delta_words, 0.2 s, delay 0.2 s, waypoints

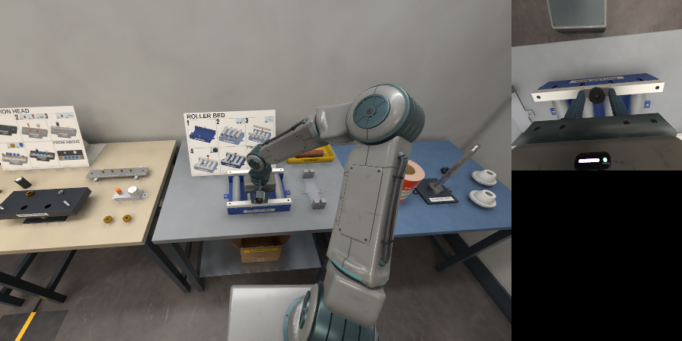R 14 642 472, 0 100 1, -100 0 -7, 44. Base. Camera 726, 0 71 70, 100 0 0

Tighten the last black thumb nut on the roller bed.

R right 0 cw 9 close 36 B500500500
